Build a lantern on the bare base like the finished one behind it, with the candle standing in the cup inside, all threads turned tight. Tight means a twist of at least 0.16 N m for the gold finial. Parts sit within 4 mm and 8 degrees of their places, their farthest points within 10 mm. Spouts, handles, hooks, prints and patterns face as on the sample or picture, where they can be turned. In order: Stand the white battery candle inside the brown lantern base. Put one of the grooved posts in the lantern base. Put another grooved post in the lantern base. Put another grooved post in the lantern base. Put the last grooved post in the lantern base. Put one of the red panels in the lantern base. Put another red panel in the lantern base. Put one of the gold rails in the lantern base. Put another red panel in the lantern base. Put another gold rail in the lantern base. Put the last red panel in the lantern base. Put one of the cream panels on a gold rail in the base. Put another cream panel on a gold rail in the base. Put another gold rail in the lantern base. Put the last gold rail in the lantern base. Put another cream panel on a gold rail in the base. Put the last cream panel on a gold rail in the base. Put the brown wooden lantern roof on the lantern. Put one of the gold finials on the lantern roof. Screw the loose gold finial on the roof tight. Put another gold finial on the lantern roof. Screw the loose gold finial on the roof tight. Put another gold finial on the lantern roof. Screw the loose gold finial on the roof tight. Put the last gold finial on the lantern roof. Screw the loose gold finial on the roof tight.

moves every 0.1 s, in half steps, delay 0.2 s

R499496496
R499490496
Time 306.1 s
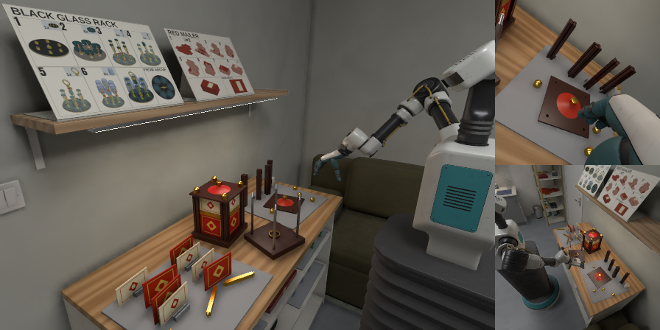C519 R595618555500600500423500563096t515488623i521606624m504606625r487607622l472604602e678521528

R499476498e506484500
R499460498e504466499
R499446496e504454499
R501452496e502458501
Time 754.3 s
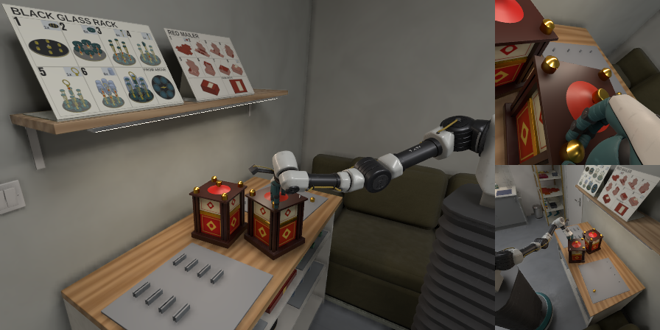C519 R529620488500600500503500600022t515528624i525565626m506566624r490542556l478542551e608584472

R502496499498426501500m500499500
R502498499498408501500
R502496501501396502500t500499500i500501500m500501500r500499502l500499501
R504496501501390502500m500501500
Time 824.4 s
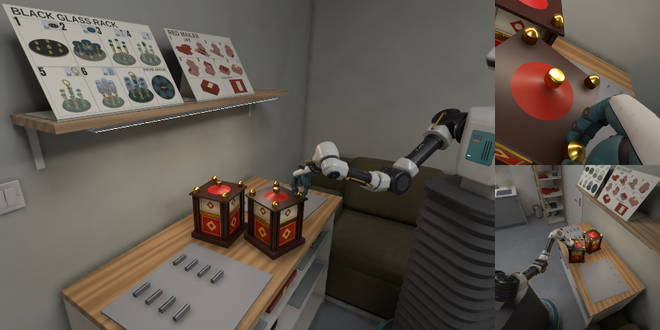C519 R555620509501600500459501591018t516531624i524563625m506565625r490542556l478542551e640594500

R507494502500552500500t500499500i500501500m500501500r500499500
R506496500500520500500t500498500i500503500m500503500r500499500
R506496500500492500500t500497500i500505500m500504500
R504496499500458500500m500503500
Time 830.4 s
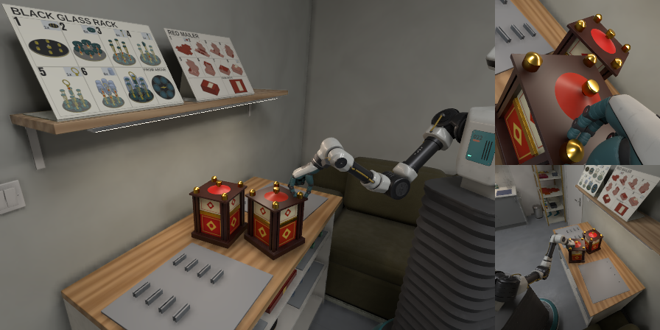C519 R556620510500600501400500506028t515525624i524568625m507569625r490540564l479539558e648611517

R504494499498380499500
R504494499498380499500
R502494499498382499500t500504500i500496500m499496500
R502494499498390499500t500505500i500495500m499495500
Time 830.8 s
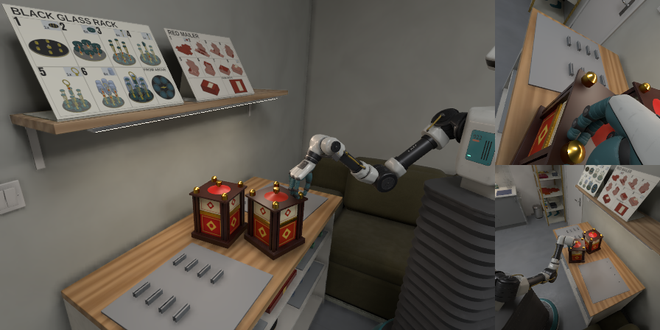C519 R556620510500600501428501431028t515525624i524568625m507569625r490540566l479539559e641605532

R504494499498402499500t500505500i500495500m500495500
R506494498498424501500t500504500i500495500m500495500
R506494498500448500500t500503499i499498499m500498499
R504496499500482500500t500509498i499497499m500496498r500500498l500501498
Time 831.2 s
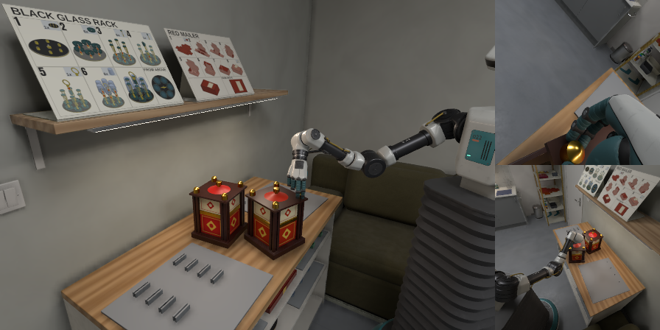C519 R556620510500600500492500400020t515529625i524564626m506565626r490540566l479539560e631589531

R504496499500512500500t500510497r500500497l501500497
R504496499501546502500t499511497i499496499m500495498l501501497
R504496499502574501500r500500497l501501497
R504496499502598499500m500494498r500500497
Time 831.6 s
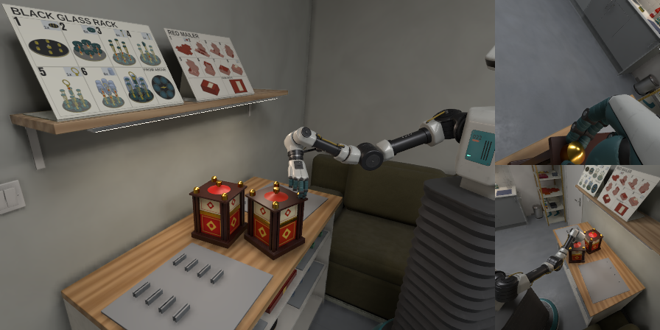C519 R556620510500600500499500400018t515530624i524562625m506564625r490540564l479539557e631590532

R501496498500610500500r500500497l500500498
R501496498500616500500t501511497i500495498m499493497r500500497l500500498
R502496499500618500500t501513496m499492497l500500498
R502496499500620500500t501514496i499494499m499491497r500501497l500501498
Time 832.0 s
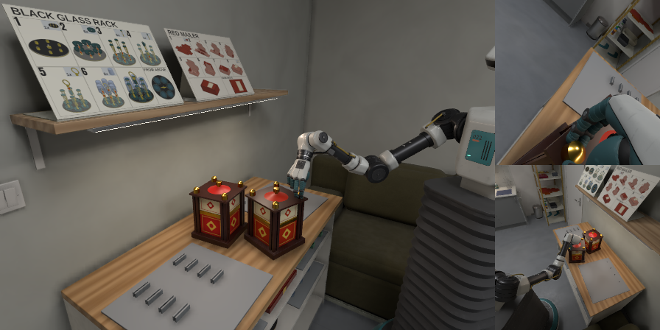C519 R556620510500600501437501422018t515530624i523562625m507564625r490540560l479540554e642606531

R502494499502620501500l500501498
R502494499502618501500
R502496501502620499500t501512497i499495498m500492497r499501499l500501499
R503496503502620499500t501513496
